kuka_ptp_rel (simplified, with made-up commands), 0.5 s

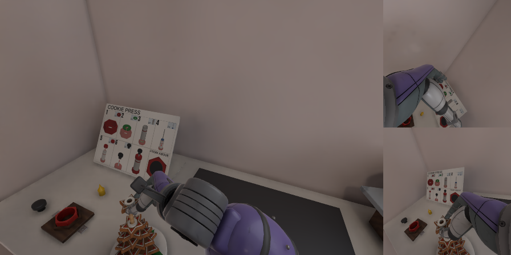R joints 57 17 -44 129 12 -87 93, 485 52 214, 24 69 -68, 95 -33 0, 14, tips 15 25 124, 15 64 126, 6 45 63, -10 43 56. L joints 106 57 -17 113 73 -92 100, 483 241 594, 52 -76 -40, -83 -57 0, 96, tips 15 12 123, 21 -106 124, 4 -106 125, -13 -107 122. Torso joints 451. Base. Camera 168 -17 548, 88 -18 -44, -20 -98 0

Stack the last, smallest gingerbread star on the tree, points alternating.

R: PTP_REL {A1 -1.24, A2 -0.34, A3 -1.13, A4 -0.77, A5 -2.03, A6 1.20, A7 0.35}
R: GRIP(0.0)
R: SET_thumb({thumb_x -0.3, thumb_y -7.0, thumb_z 2.5})
R: SET_index({index_x -0.6, index_y 6.8, index_z 2.0})
R: SET_middle({middle_x 0.1, middle_y -0.1, middle_z 1.5})
R: SET_ring({ring_x 0.0, ring_y -0.4, ring_z 1.9})
L: PTP_REL {A1 -0.14, A2 0.11, A3 0.12, A4 -0.04, A5 0.08, A6 0.09, A7 -0.10}
